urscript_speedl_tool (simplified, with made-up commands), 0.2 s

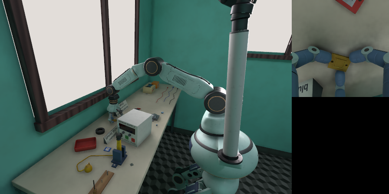R -215 564 936, 0 100 0, -98 0 -22, 33, tips 0 -24 132, 22 12 132, -22 12 132. Base. Camera 1343, 1 36 93, 100 -4 0

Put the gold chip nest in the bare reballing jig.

speedl(in_tool([0.007, 0.010, -0.079, 0.00, 0.00, -0.04]), a=5)
rq_move(222)
set_thumb([0.000, 0.000, 0.000])
set_index([0.000, 0.000, 0.000])
set_middle([0.000, 0.000, 0.000])
set_base([0.000, 0.000, 0.00])
